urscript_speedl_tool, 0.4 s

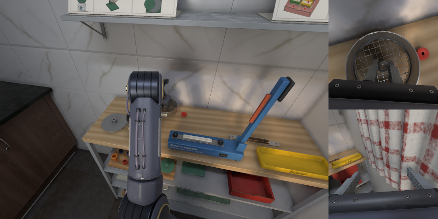R 474 362 -263, 70 28 66, 68 1 -73, 110. L 7 570 705, 24 91 35, 83 0 -56, 23. Base. Head 52 40. Camera 1467, 0 64 77, 100 0 0

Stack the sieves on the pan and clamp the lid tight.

speedl(in_tool([0.000, 0.000, 0.000, 0.00, 0.00, 0.00]), a=5) # right
rq_move(0) # right
speedl(in_tool([0.050, 0.001, -0.214, 0.06, 0.00, -0.13]), a=5) # left
rq_move(255) # left
set_base([0.000, 0.000, 0.000])
set_head([0.00, 0.00])
